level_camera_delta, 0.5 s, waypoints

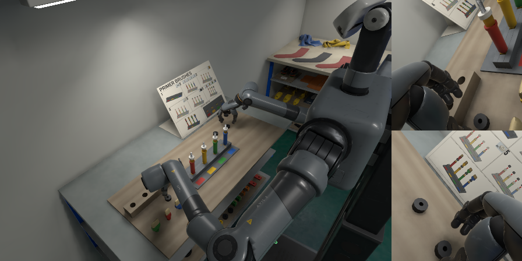R 128 817 1091, 0 100 1, -93 0 36, 46, tips 17 16 123, 26 78 125, 6 78 125, -13 40 67. L -169 786 627, -2 100 4, 18 4 -98, 46, tips 17 -15 124, 26 -78 125, 6 -78 125, -13 -40 67. Camera 875, -4 63 78, 100 6 0

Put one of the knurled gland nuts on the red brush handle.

R500500500500500500501t500500500i500500500m500500500r500500501 L499533501495564499501t500500500i500500500m500500500r500500500
